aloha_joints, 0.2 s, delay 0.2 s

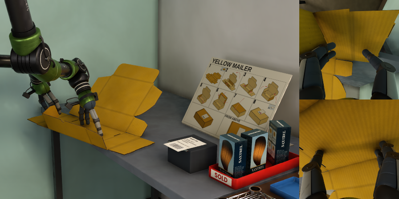R joints -42 12 66 -34 -102 -41, 444 8 816, 18 -1 -98, 5 100 0, 126, tips 0 -75 145, 12 79 144, -12 72 147. L joints -10 -23 106 -35 -78 -62, 365 221 839, 32 -14 -94, -6 98 -16, 66, tips 0 42 146, 12 -41 147, -12 -41 147. Torso joints 755. Base. Camera -318 -1533 1398, 54 80 -27, 83 -56 0
[-0.181, -0.407, 1.856, -0.607, -1.361, -1.086, 0.52, 0.000, 0.042, 0.146, 0.012, -0.041, 0.147, -0.012, -0.041, 0.147, -0.740, 0.216, 1.158, -0.590, -1.778, -0.715, 1.00, 0.000, -0.075, 0.145, 0.012, 0.079, 0.144, -0.012, 0.072, 0.147, 0.755, 0.000, 0.000, 0.000]

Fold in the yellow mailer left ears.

[-0.200, -0.387, 1.843, -0.606, -1.370, -1.085, 0.52, 0.000, 0.041, 0.145, 0.012, -0.041, 0.147, -0.012, -0.041, 0.147, -0.724, 0.265, 1.058, -0.544, -1.809, -0.597, 0.92, 0.000, -0.062, 0.150, 0.012, 0.049, 0.153, -0.012, 0.073, 0.147, 0.754, 0.000, 0.000, -0.001]
